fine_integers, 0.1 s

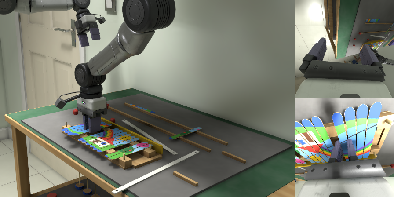R 61 -210 44, 0 0 -100, -28 96 0, 17. L 223 330 235, 10 -38 -92, 22 -89 40, 94. Base. Camera -268 -1322 492, 41 87 -29, 91 -42 1
6098,-20973,4449,-4379,31065,-27,1726,22268,32963,23538,27146,3351,789,9400,0,0,0

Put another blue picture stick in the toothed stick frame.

6095,-20983,4433,-4373,31056,-54,3226,22268,32965,23543,27146,3350,791,9400,0,2,1
